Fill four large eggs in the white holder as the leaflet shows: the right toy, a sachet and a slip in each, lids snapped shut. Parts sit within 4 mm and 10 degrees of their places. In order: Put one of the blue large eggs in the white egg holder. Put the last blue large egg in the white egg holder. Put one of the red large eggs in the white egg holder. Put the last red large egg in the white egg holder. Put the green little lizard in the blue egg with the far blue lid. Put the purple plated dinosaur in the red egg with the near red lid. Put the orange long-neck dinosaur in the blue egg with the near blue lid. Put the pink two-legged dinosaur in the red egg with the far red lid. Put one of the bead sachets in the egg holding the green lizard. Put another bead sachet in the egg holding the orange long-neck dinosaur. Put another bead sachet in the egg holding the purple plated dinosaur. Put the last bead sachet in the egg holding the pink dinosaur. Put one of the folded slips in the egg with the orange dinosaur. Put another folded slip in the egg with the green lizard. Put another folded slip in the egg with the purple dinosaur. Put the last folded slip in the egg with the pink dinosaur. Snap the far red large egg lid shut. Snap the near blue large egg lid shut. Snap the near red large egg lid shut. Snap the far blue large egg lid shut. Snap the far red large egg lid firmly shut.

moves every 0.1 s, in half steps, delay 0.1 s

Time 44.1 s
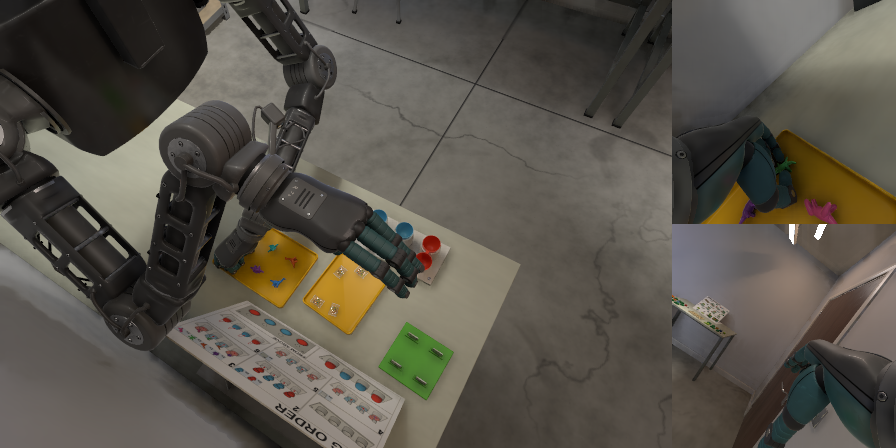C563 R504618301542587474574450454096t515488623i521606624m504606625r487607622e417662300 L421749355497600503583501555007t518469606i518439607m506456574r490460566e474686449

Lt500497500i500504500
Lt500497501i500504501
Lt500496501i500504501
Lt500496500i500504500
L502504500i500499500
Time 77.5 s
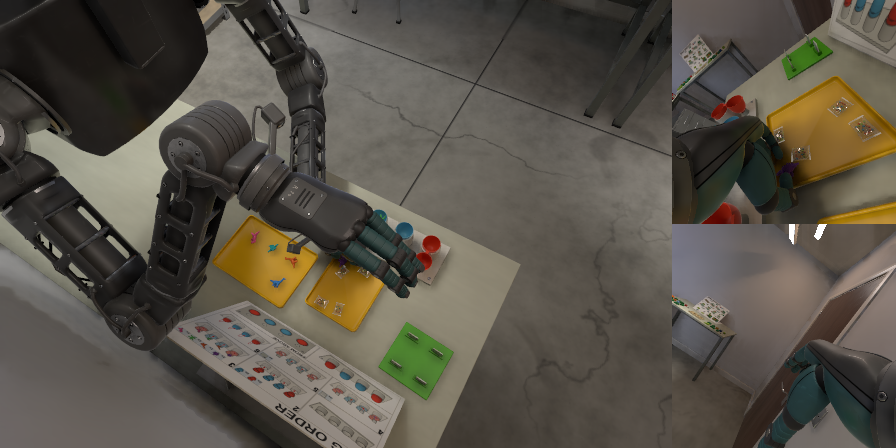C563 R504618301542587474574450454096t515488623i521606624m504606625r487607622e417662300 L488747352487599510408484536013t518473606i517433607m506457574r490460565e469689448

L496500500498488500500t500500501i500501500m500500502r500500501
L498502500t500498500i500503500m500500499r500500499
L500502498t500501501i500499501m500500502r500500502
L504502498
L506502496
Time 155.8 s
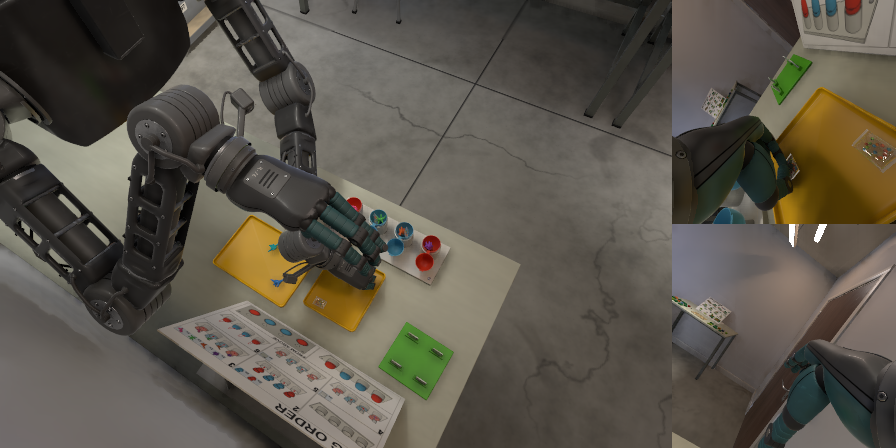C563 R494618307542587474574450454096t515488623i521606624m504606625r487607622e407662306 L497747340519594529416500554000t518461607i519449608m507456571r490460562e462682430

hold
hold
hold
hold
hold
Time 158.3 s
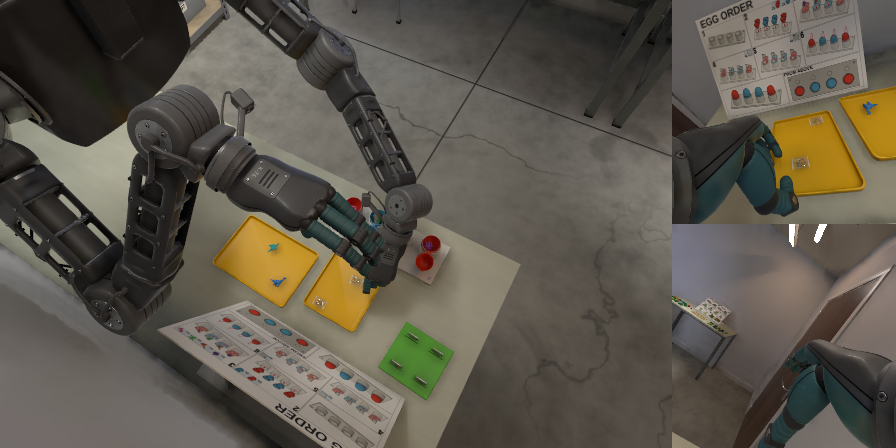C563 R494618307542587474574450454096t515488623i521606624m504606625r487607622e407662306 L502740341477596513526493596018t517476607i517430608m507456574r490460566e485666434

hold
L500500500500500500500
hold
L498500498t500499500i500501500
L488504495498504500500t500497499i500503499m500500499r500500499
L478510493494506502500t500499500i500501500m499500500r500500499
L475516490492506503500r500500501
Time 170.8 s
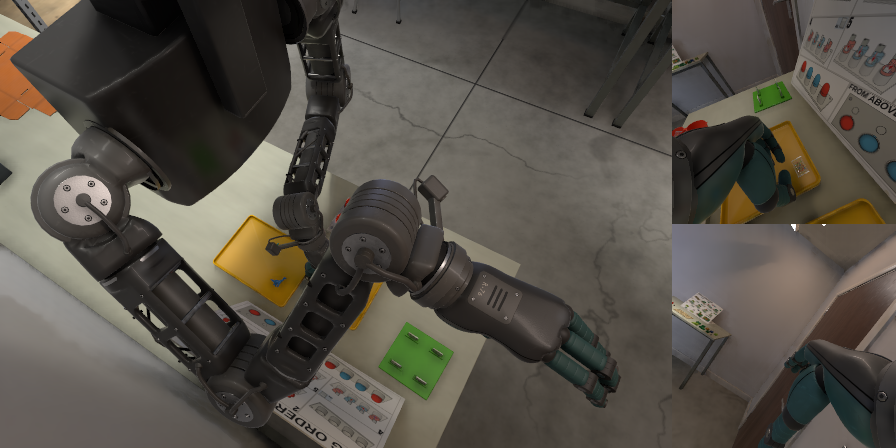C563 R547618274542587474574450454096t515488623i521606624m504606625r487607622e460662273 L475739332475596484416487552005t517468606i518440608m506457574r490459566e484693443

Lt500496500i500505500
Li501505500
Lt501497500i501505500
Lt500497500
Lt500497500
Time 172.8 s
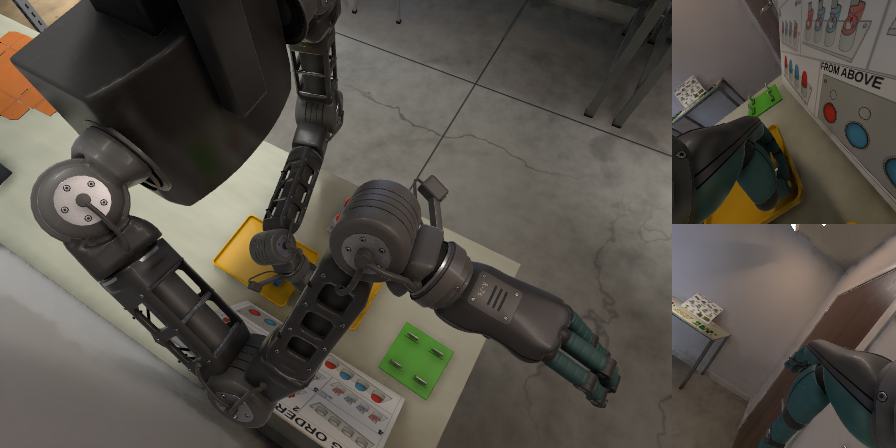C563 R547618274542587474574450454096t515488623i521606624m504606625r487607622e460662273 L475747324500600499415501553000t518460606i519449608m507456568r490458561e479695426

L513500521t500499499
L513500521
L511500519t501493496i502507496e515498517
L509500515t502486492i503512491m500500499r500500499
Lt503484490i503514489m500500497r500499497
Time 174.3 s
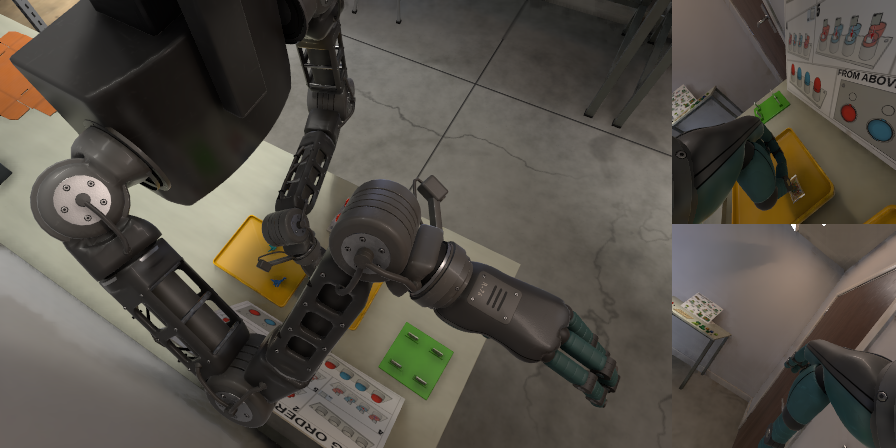C563 R547618274542587474574450454096t515488623i521606624m504606625r487607622e460662273 L481739328499600497423501564000t517460604i519446606m507456566r490458560e486695434

L560480468494552508500t500511502m500500506r500501505e596482504
L560488468494554508500m500500505e604474501
L562494468495554510500
L560500468497554510500
L558502470497556510500t500499500i500501500
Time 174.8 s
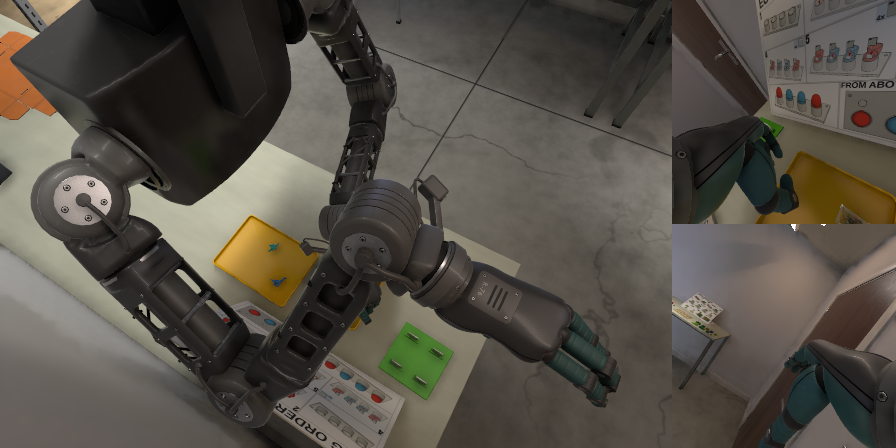C563 R547618274542587474574450454096t515488623i521606624m504606625r487607622e460662273 L496736320491600496461500592016t517474607i517431608m507456574r490459566e509689435

L558504470497556512500
L560506468497554512500
L562506466499554512500
L562506466501554510500
L565504462501552510500
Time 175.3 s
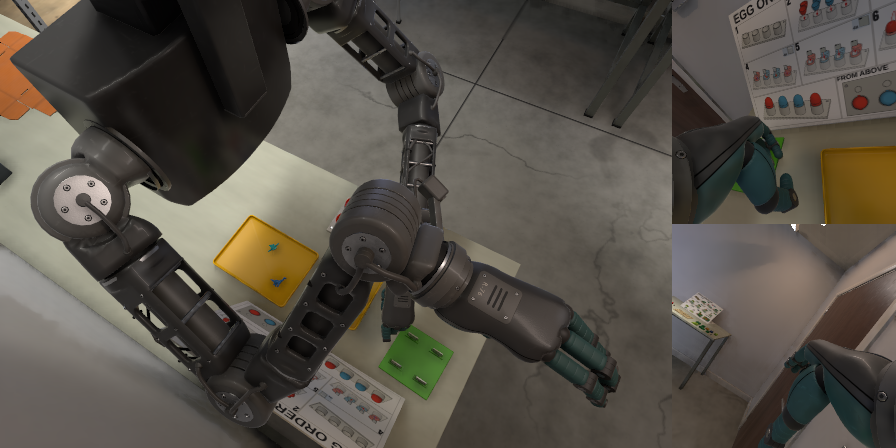C563 R547618274542587473574450454096t515488623i521606624m504606625r487607622e460662273 L511738312482598502511500599014t517473607i517432608m507456574r490459566e532677426

L565504462501548510500
L556504468501542508500
L544504475502530506500
L529502482502520504500
hold
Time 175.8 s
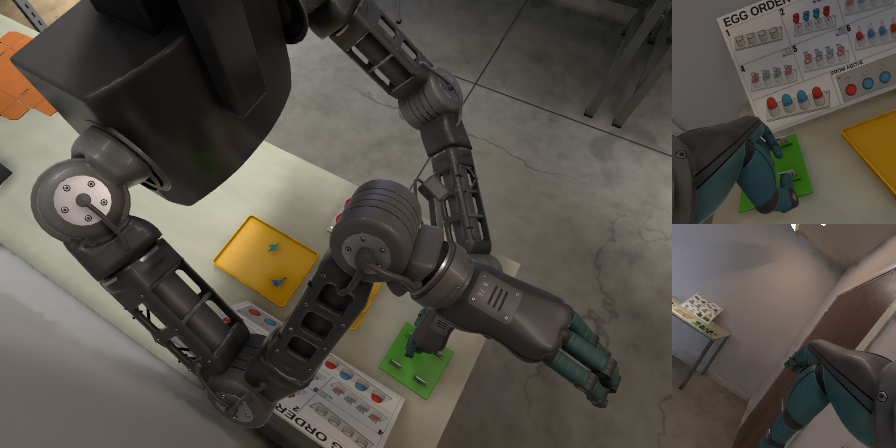C563 R547618274542587473574450454096t515488623i521606624m504606625r487607622e460662273 L526739304478597512545500589014t517473607i517432608m507456574r490459566e537669406

hold
hold
hold
hold
B494500500
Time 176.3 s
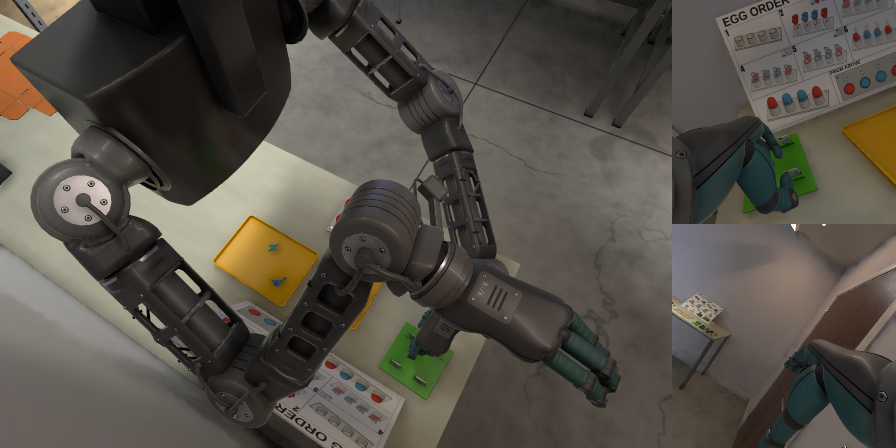C563 R547618274542587474574450454096t515488623i521606624m504606625r487607622e460662273 L527739304478597513547499588014t517473607i517432608m507456574r490459566e537668403

B482500500
B468500500
B455499500
B445499500
B440500500
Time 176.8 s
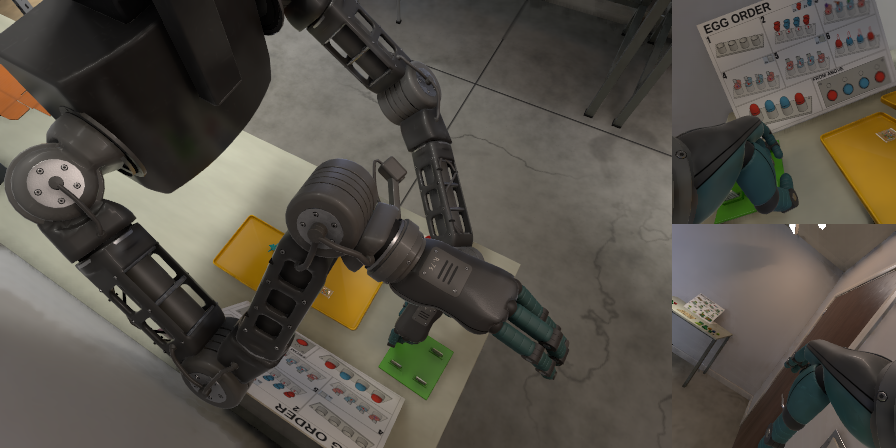C563 R534618281542587474574450454096t515488623i521606624m504606625r487607622e450662280 L514739312478597513547499588014t517473607i517432608m507456574r490459566e526668409

B438500500
B441499500
B447499500
B456500500
B469500500
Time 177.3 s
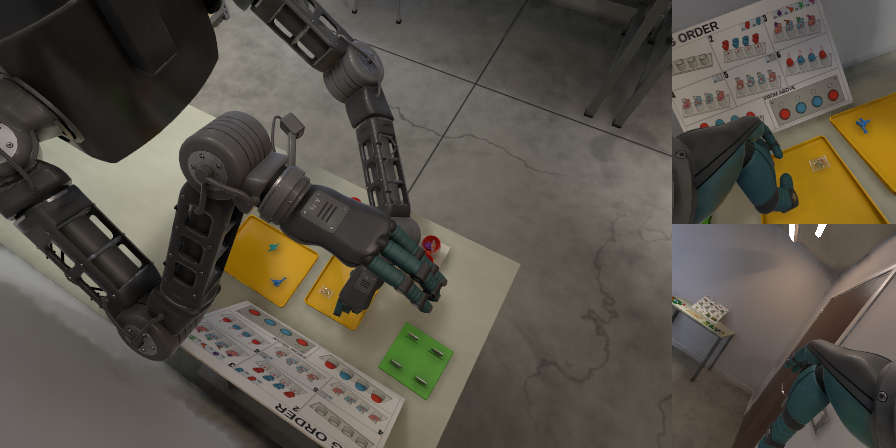C563 R507618298542587474574450454096t515488623i521606624m504606625r487607622e423662296 L487739328478597513547499588014t517473607i517432608m507456574r490459566e500668426

B483500500
hold
hold
hold
hold
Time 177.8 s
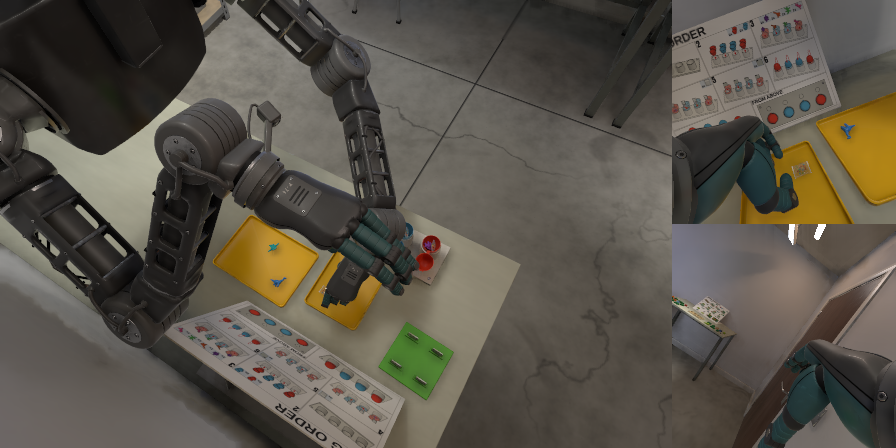C563 R503618301542587474574450454096t515488623i521606624m504606625r487607622e415662301 L483739331478597513547499588014t517473607i517432608m507456574r490459566e492668430

hold
hold
hold
Le492508501
Le478522501
Le468530500
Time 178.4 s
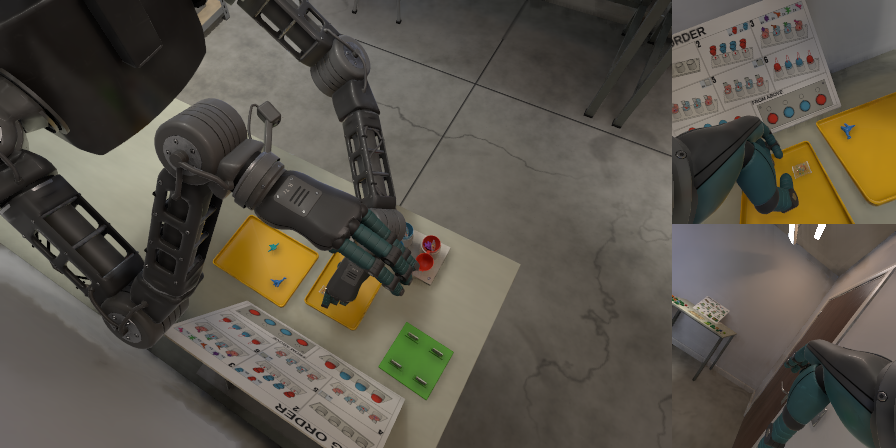C563 R503618301542587474574450454096t515488623i521606624m504606625r487607622e416662301 L483739332478597513547499588014t517473607i517432608m507456574r490459566e492669430

Le464532498
Le460532495
Le458530493
L500502500e458526491
Le457524489
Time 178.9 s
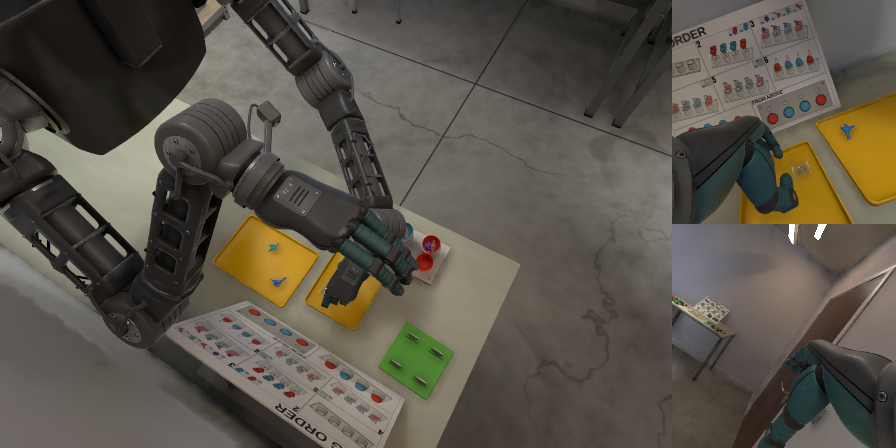C563 R502618301542587474574450454096t515488623i521606624m504606625r487607622e416662301 L482739331478597512547499588014t517473607i517432608m507456574r490459566e482677430

Le463520490
hold
L500500502
hold
L500500500
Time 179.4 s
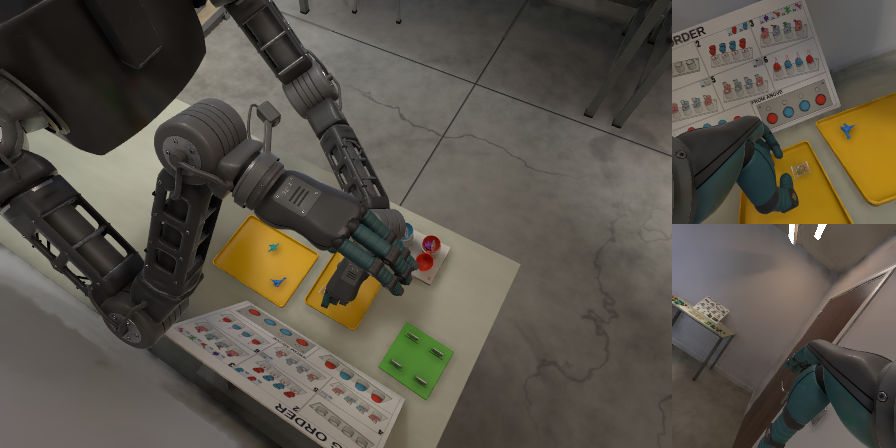C563 R502618301542587474574450454096t515488623i521606624m504606625r487607622e416662301 L482739332478597512547499588014t517473607i517432608m507456574r490459566e475681428

hold
L496502500500498500500t500501500i500499500
L486508501500494500500
L478516503500490500500
L478520503500488500500
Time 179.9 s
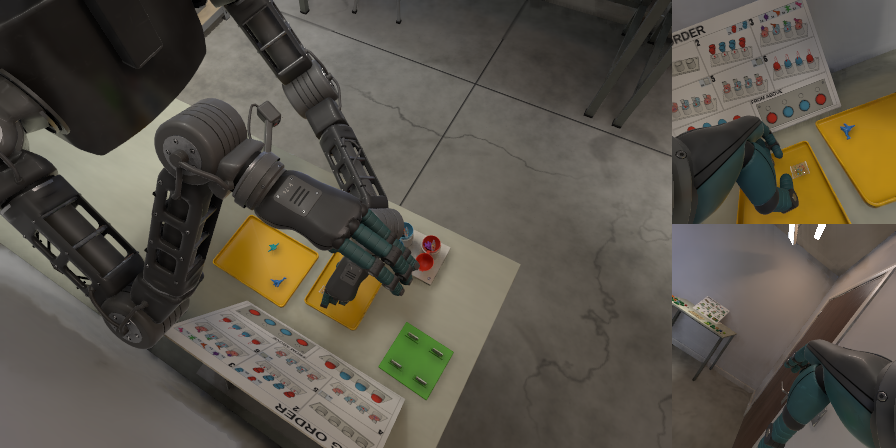C563 R503618301542587474574450454096t515488623i521606624m504606625r487607622e416662301 L481740332478597512545499589015t517474607i517432608m507456574r490459566e474682429

L484524503500488500500
L488528503500490500500
L492528501
L496526500
L498522500
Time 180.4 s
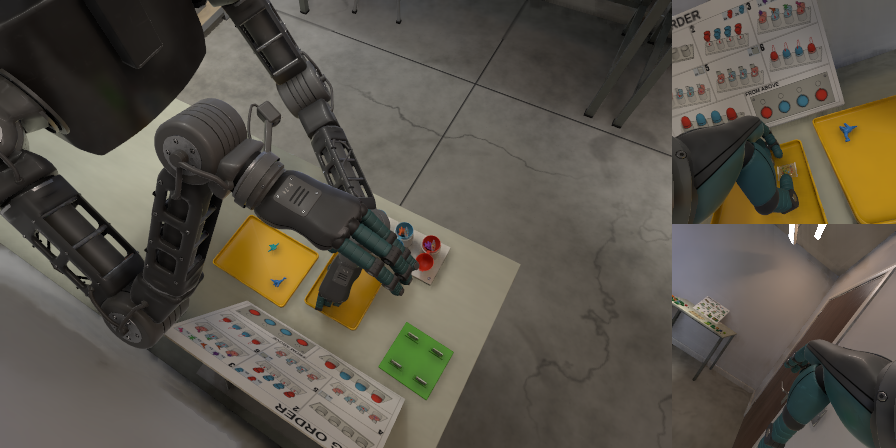C563 R503618301542587474574450454096t515488623i521606624m504606625r487607622e416662301 L477746332477597510538499593016t517474607i517431608m507456574r490459566e470685431

L498514500
L498510500
hold
Lt499501500
Lt499495500i500504500
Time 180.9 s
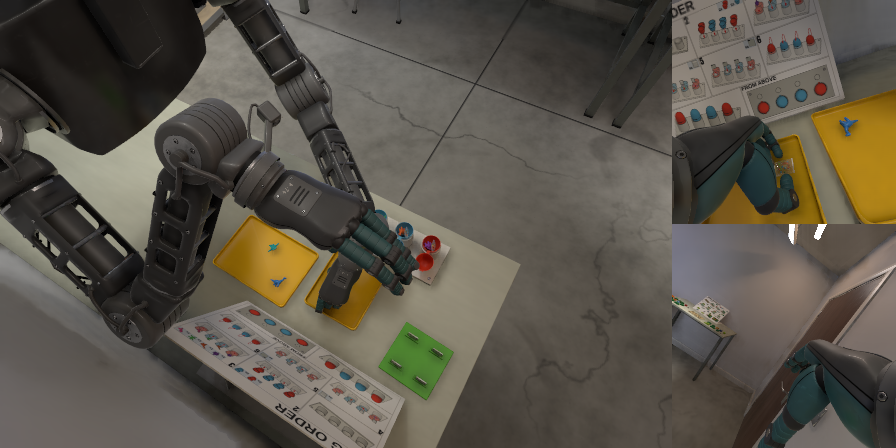C563 R503618301542587474574450454096t515488623i521606624m504606625r487607622e416662301 L477750332477597510538499593016t518474606i517431607m507456574r490459566e470685430

Li500505500
Lt500496500
Lt500498500i500505500
Li501505500
L500502502t500498500
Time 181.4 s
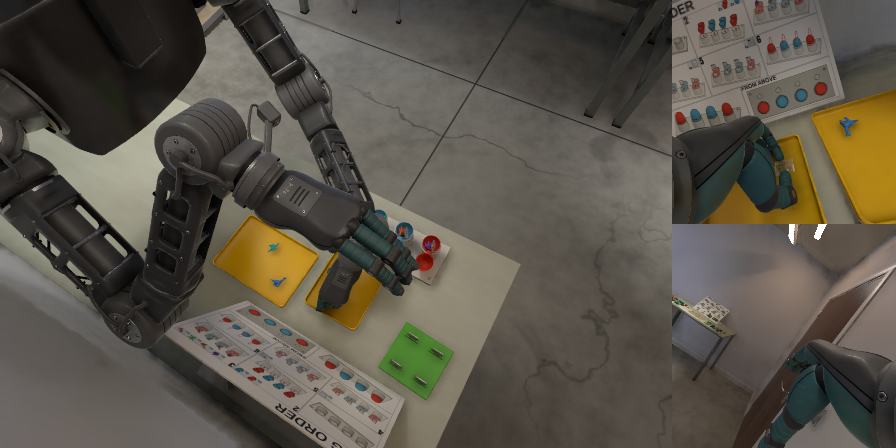C563 R503618301542587474574450454096t515488623i521606624m504606625r487607622e416662301 L477750332477597510538499593008t518470606i518438608m507456574r490459566e470685430

Lt500501500i500501500
Lt500499499i500502499m500500499r500500499
Lm500500497r500500497
Lt500497499i500503499
Lm500500497r500500497
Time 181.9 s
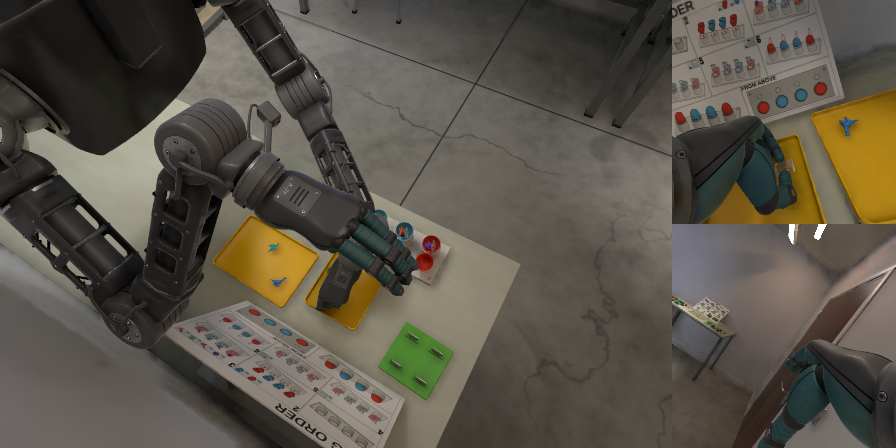C563 R502618301542587474574450454096t515488623i521606624m504606625r487607622e416662301 L477750332477597510538499593007t518470606i518439607m507456572r490459564e470685431

Lm500500497r500500497
Lm500500497
Lm500500497r500499498
L500500500t500499500
L500496500
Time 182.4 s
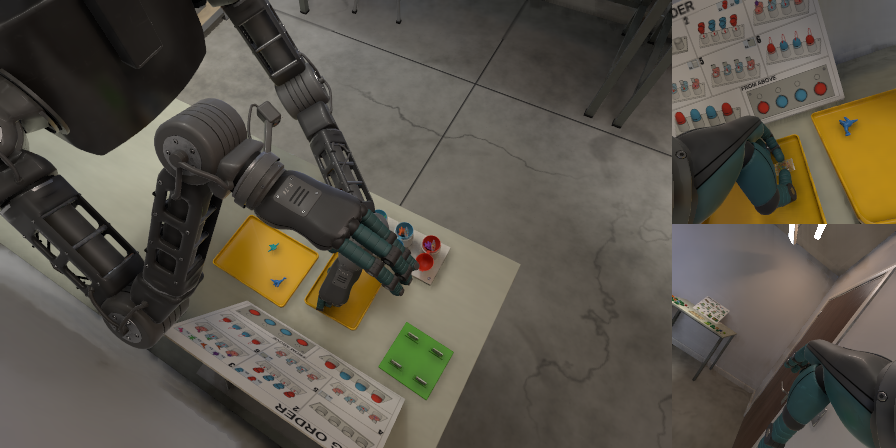C563 R503618301542587474574450454096t515488623i521606624m504606625r487607622e416662301 L477750332477597510538499593005t518468606i518439607m507456567r490459560e470685431

L500490500m500500501
L500484500500498500500r500500501
L502472502500494502500
L504464506502486504500t499500499
L509456519501476508500m500500501
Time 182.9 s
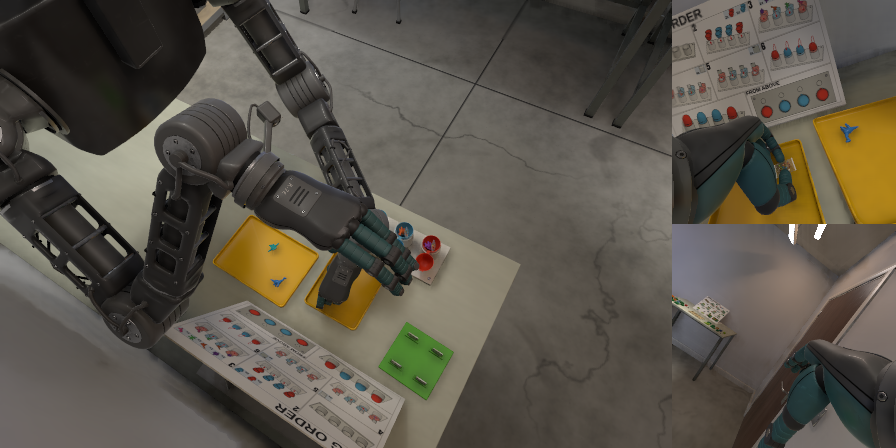C563 R502618301542587474574450454096t515488623i521606624m504606625r487607622e416662301 L477745332476597509535500594005t518468606i518440607m507456568r490458561e470685432

L514454531503468512500e510506559
L517456547503460516500i500501500e507508575
L522460556501452518500
L522466564501446522500t500498500i500502500r500501501
L524470568498442524500
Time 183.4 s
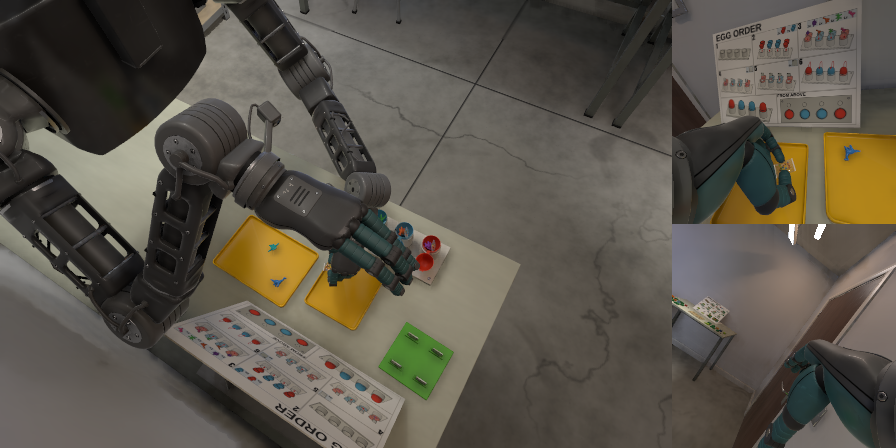C563 R503618301542587474574450454096t515488623i521606624m504606625r487607622e416662301 L481733343461592499499500600006t517469606i518440608m507456569r490458561e470688449

L526476570497440522500
L526480570493440522500
L524482570491440521500
L523484572489440521500
L523486576487440517500e405496570
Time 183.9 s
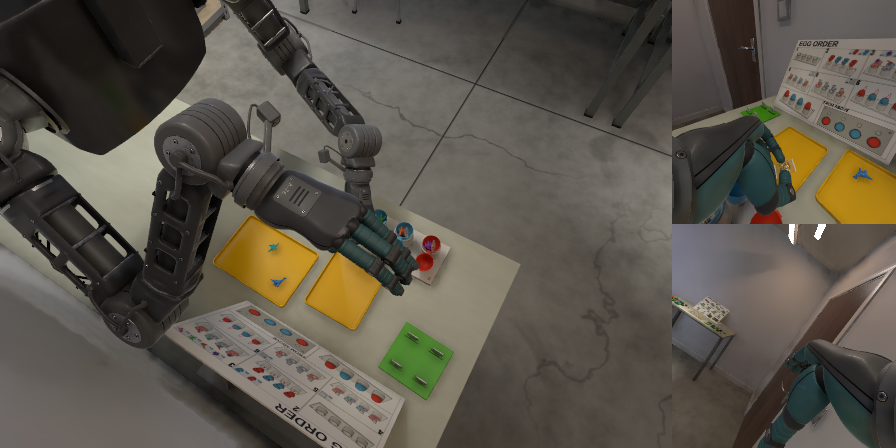C563 R502618301542587474574450454096t515488623i521606624m504606625r487607622e416662301 L487727360452582469446500584005t517468607i518440608m507456569r490459562e456690472

L523490578485442515500e396490559
L521498576485448513500
L520506567485454511500
L515520551488464507500
L510532533492472505500
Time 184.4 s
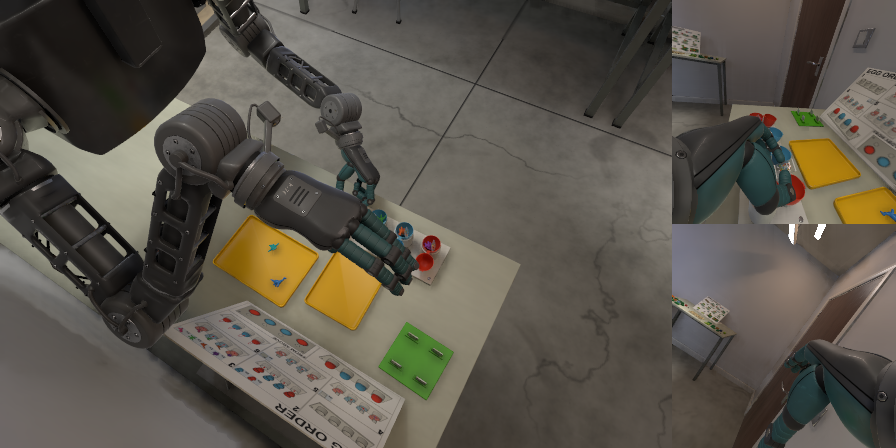C563 R503618301542587474574450454096t515488623i521606624m504606625r487607622e415662301 L494725379465570437413500549005t517468607i518440608m507456569r490459562e431687487

L505536516496484502500
L502530506
L500520502
L500512500500500500500
L500506498t500499500i500501500
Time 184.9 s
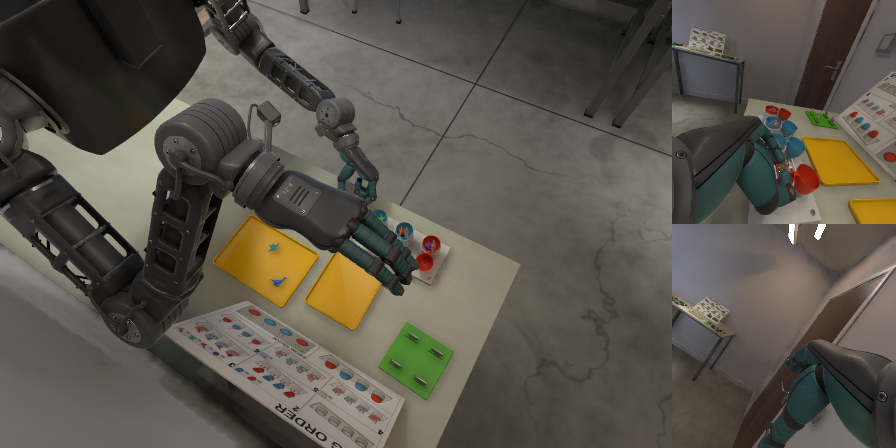C563 R503618301542587474574450454096t515488623i521606624m504606625r487607622e415662301 L495732382470567432409500541005t517468607i518440608m507456569r490459562e425686488

L500502498t500501500i500499500
Lt500504501i500497500
Lt500505500i500495499
Lt500507501i499491500m500500502r500500502
Lt500504500i499493500m500500504r500500503
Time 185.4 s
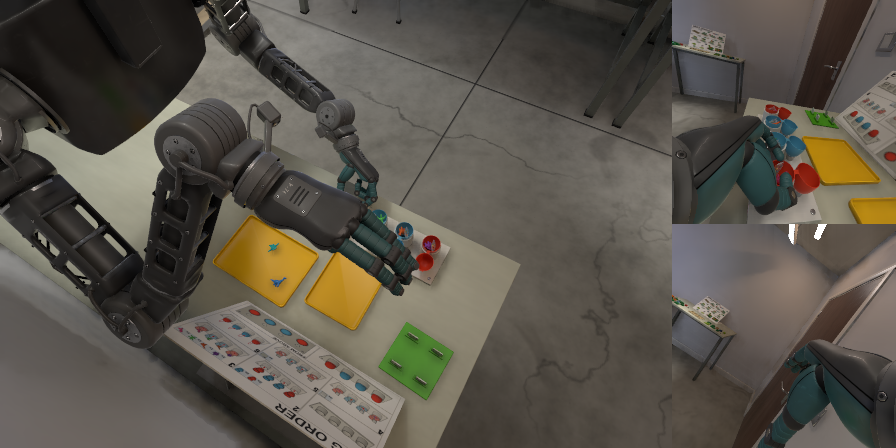C563 R502618301542587474574450454096t515488623i521606624m504606625r487607622e415662301 L495733382470567432409500541011t517472607i518436608m507456569r490459562e425686488

Lt500502499i499496500m500500504r500500503
Lm499500503r500500502
Lr500500502
Lm500500501
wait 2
L500490500
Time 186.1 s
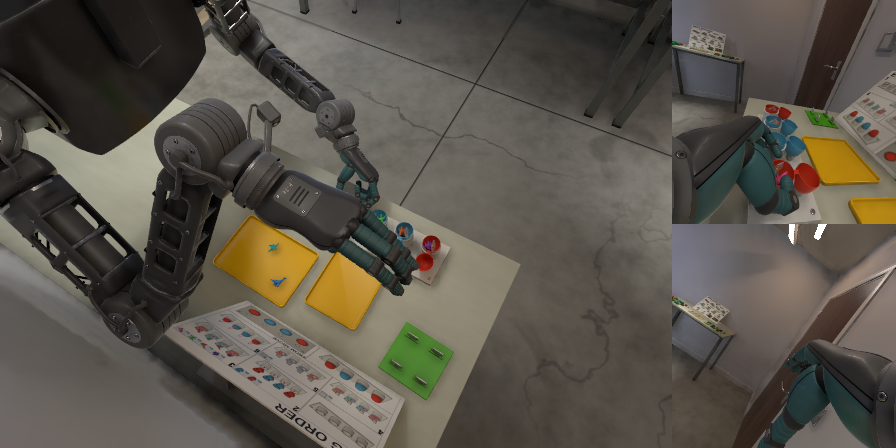C563 R502618301542587474574450454096t515488623i521606624m504606625r487607622e415662301 L495733382470567432409500541017t517476606i517431608m506457574r490459566e425686488

L500478500
L500470500
L500466500
L500464500
L500466500
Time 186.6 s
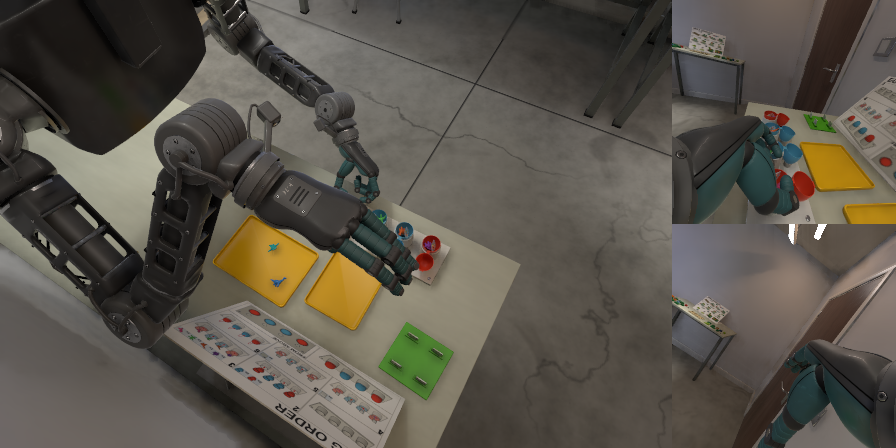C563 R502618301542587474574450454096t515488623i521606624m504606625r487607622e415662301 L495726382470567432409500540017t517476606i517431608m507457574r490459566e424686488

L500478500
L500492500
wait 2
Lt500501501i500499502
Lt500506509i498492510
Lt500518516i497478516
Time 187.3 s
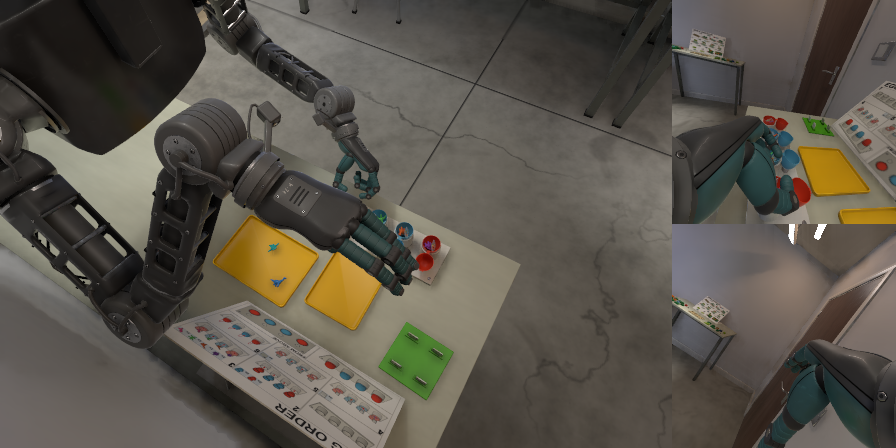C563 R502618301542587474574450454096t515488623i521606624m504606625r487607622e415662301 L495723382470567432409500540018t517476606i517430608m507457574r490459566e423686488

Lt501529515i499471513
Lt499529507i501478505
Lt499518501i501487499
Lt497507500i500494499
Lt498503499
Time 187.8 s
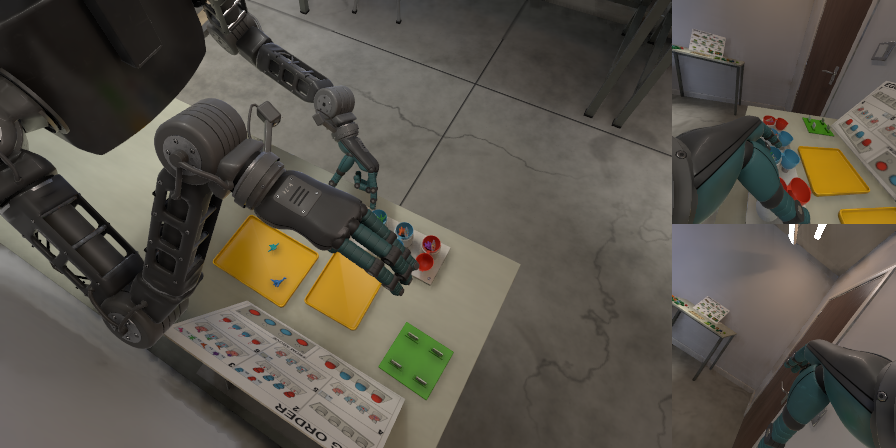C563 R502618301542587474574450454096t515488623i521606624m504606625r487607622e415662301 L495723382470567432409500540067t517509623i515398624m507457574r490459566e423686488

Lt499501500i500499500
hold
Lt500495502i500502501
L499502486t500487501i500512502
L496504468500502500500
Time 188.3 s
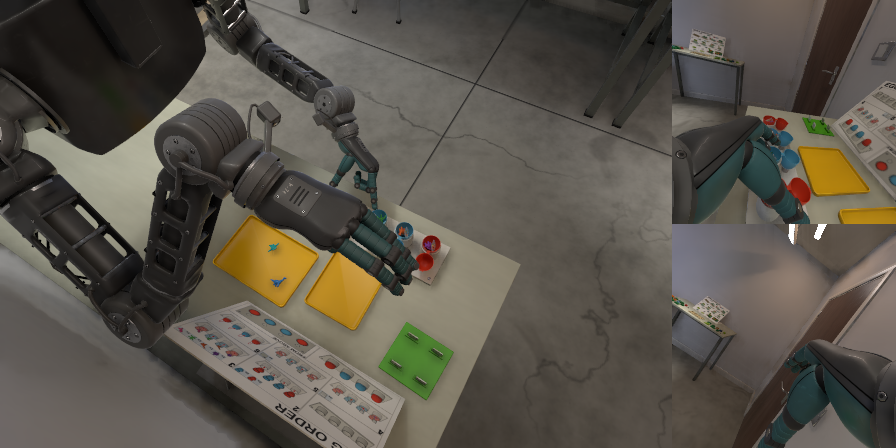C563 R502618301542587474574450454096t515488623i521606624m504606625r487607622e415662301 L495723382470567432409500540070t515511624i515395624m507457574r490459566e423686488

L493506447502504500500t500489500i500514501
L492508435504506498500t500490500i500511500
L490510429504508498500t500488500i500510500e531520458
L490510429504508498500t500488500i500509500e537518460
L492510429504508498500t500490500i500510500e540516463
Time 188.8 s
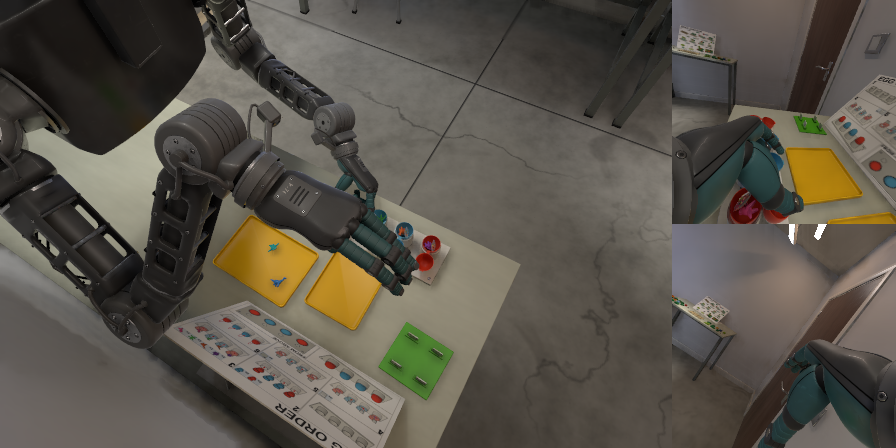C563 R502618301542587474574450454096t515488623i521606624m504606625r487607622e415662301 L493724370468568434410500544044t515493625i515414626m507457574r490459566e427690478

L491510427504508498500t500491500i500511500e543512461
L491510427504508496500t500495499i500507499e548510463
L492508429504508496500t500502500i500503500e549508461
L492510429504508498500t500499499i500505499e551506459
L491512427502508498500t501483496i502519495m500500498r500500498e557502460
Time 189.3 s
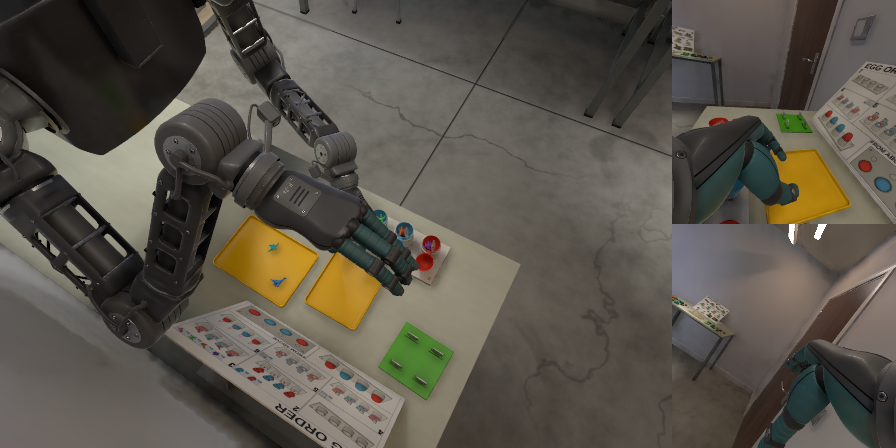C563 R502618301542587474574450454096t515488623i521606624m504606625r487607622e416662301 L490727349464572440414500551023t515480624i515427625m507457574r490459566e439694468

L490516429502508498500t500499500i500502500m500500501r500501500e557498460
L492518433504506498500t500501501i500495501e549496455
L494518443502504498500i499490502r500500501e543494461
L495520458502504498500e538494472
L497516480e525494486
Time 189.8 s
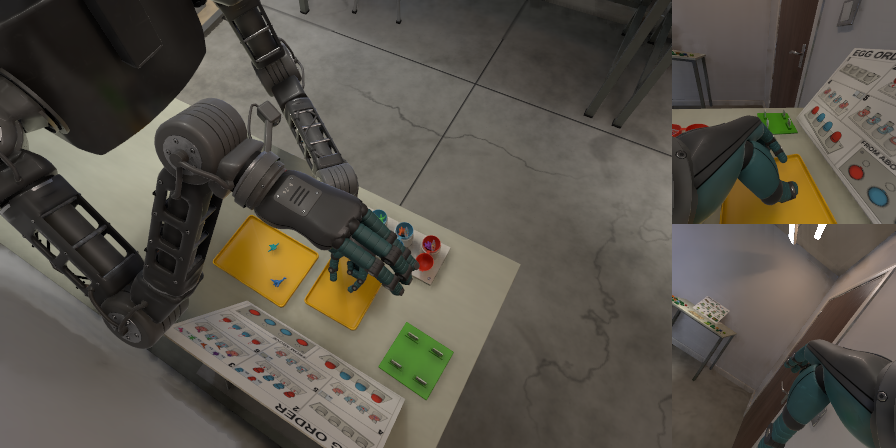C563 R503618301542587473574450454096t515488623i521606624m504606625r487607622e415662301 L488731331462574445418500557019t515477624i516430625m507457575r490460566e453693457

L500508494e510498497
hold
hold
hold
hold
B502500500
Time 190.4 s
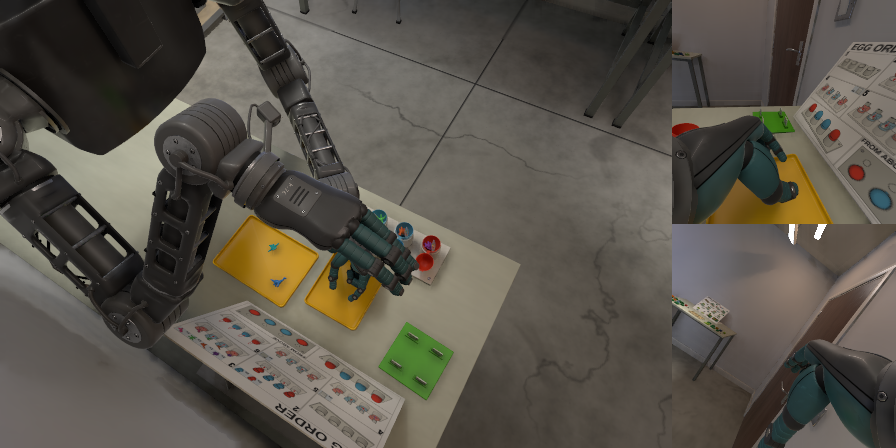C563 R502618301542587474574450454096t515488623i521606624m504606625r487607622e416662301 L488734328461574446418500558020t515478624i515429625m507457575r490460566e456693455

B510500500
B522500500
B535500500
B547500500
B556501500
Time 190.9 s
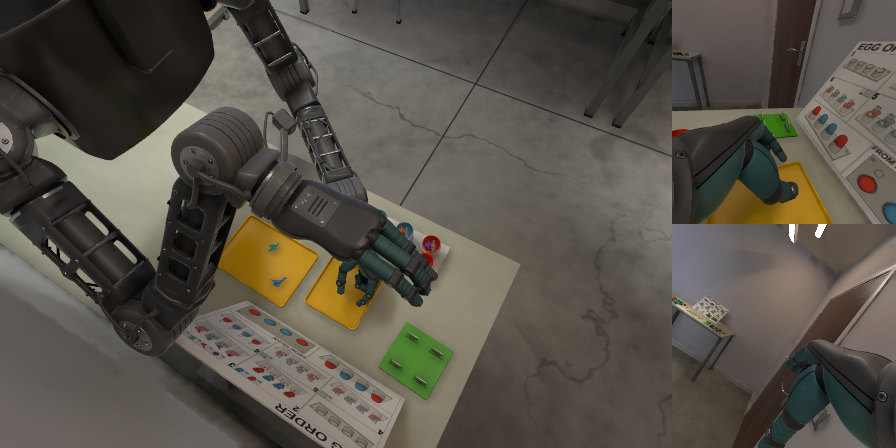C563 R507618298542587474574450454096t515488623i521606624m504606625r487607622e422662296 L492734325461574446418500558020t515478624i515429625m507457575r490460566e463693450

B561501501
B563500501
B562500500
B558501500
B551501500
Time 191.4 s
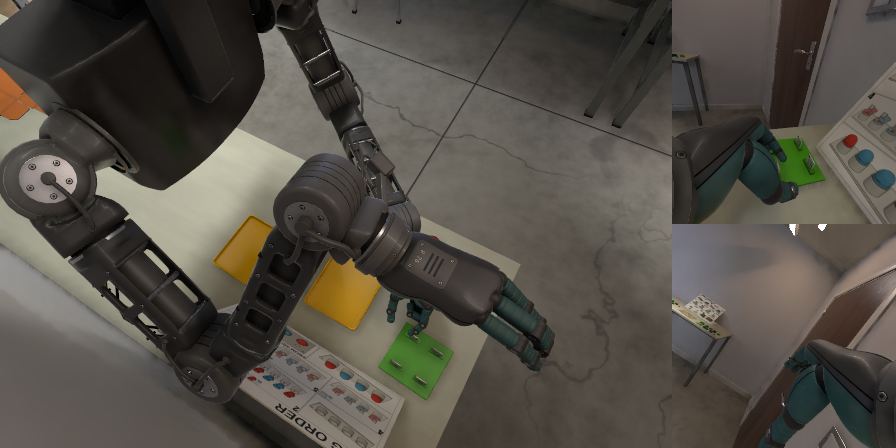C563 R537618280542587474574450454096t515488623i521606624m504606625r487607622e450662280 L522733307462574445418500558020t515478624i515429625m507457575r490460566e490693434

B540500500
B528500500
B514500500
hold
hold
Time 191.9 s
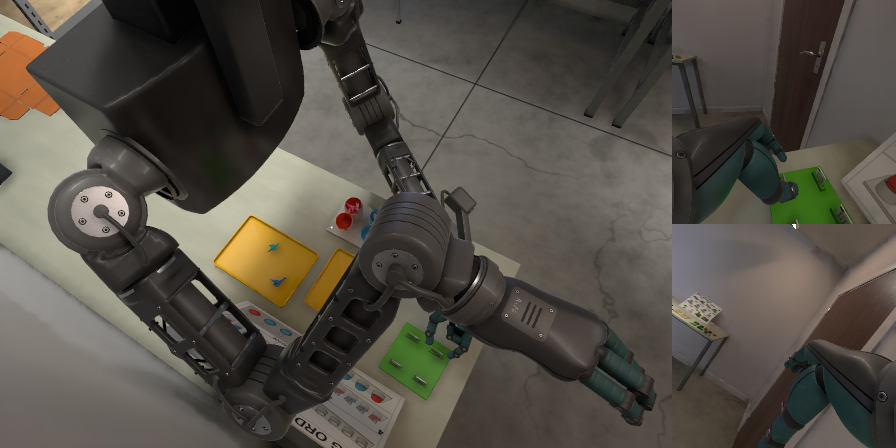C563 R553618270542587474574450454096t515488623i521606624m504606625r487607622e466662269 L538733297462574445418500558020t515478624i515429625m507457575r490460566e507693423

hold
hold
hold
hold
L500502500
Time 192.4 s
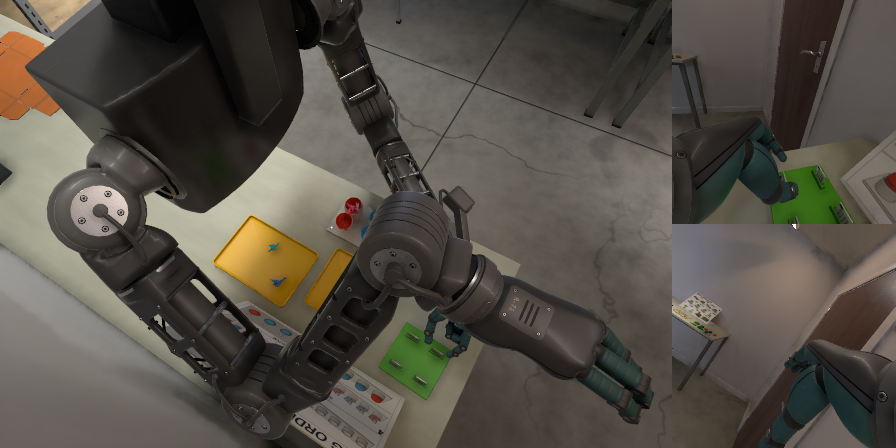C563 R553618270542587474574450454096t515488623i521606624m504606625r487607622e466662270 L538733297462574445418500558020t515478624i515429625m507457575r490460566e506693424

L500508496506500496500
L500514494513500491500e507498486
L499518492515500489500e513496485
L502522496515500489500e511496487
L500522498
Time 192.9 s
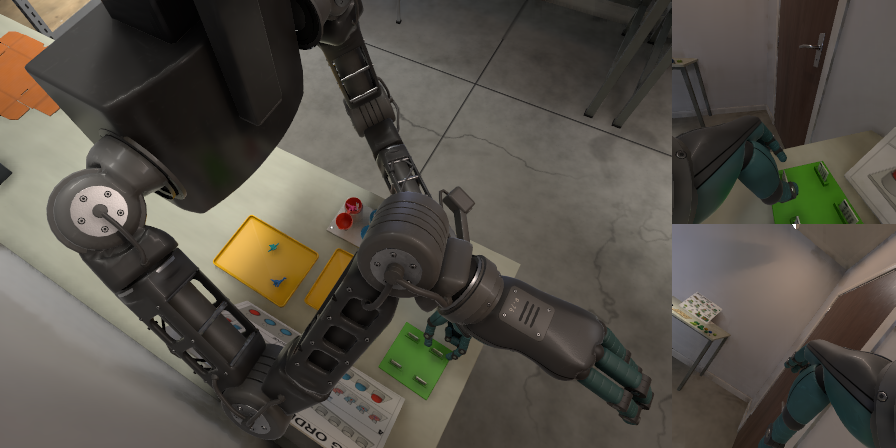C563 R553618270542587474574450454096t515488623i521606624m504606625r487607622e466662270 L538736296465580451418500558020t515478624i515429625m507457575r490460566e508692421

L498522498
L500518500
L500510500500500498500
L500504500
hold
